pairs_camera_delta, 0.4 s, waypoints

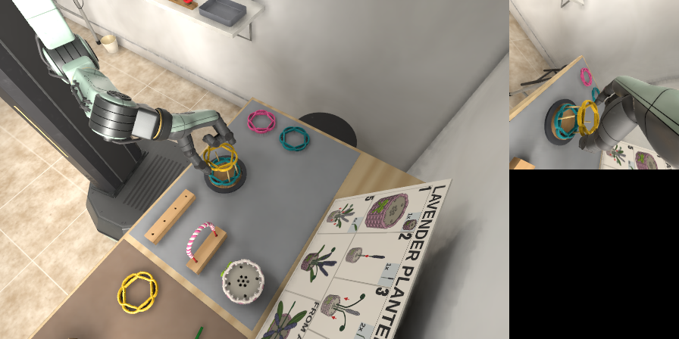R -89 -39 725, 46 66 60, 56 -74 37, 53, tips 19 8 149, 20 107 150, 8 52 85, -13 49 76. Camera 700, -2 -51 -86

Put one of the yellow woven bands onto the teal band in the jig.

position x=+3 y=+4 z=+2 rotation rx=+6.5 ry=-2.3 rz=+0.2 grip=-1 thumb thumb_x=+1 thumb_y=+0 thumb_z=+0 index index_x=+0 index_y=-1 index_z=+0 middle middle_x=+0 middle_y=+0 middle_z=+2 ring ring_x=+0 ring_y=+0 ring_z=+1
